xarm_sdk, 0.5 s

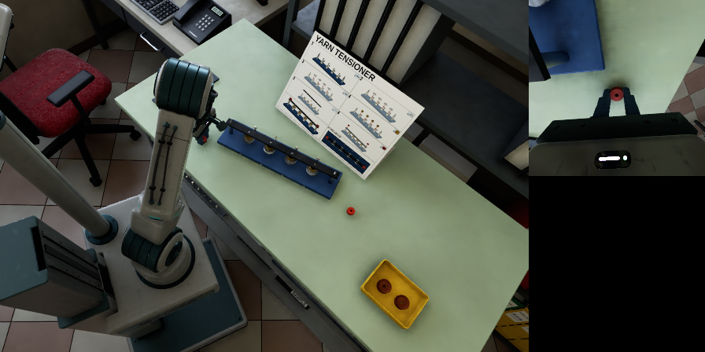R 300 355 18, -1 0 -100, -80 -60 0, 23. Base. Camera 145 -299 1040, 25 38 -89, 90 -42 7
arm.set_servo_cartesian([300.1, 355.0, 17.8, 179.8, 0.2, -53.1])
arm.set_gripper_position(176)
base.move(0.0, 0.0, 0.0)

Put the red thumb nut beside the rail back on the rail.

arm.set_servo_cartesian([299.8, 354.5, 25.4, 179.8, 0.2, -52.6])
arm.set_gripper_position(138)
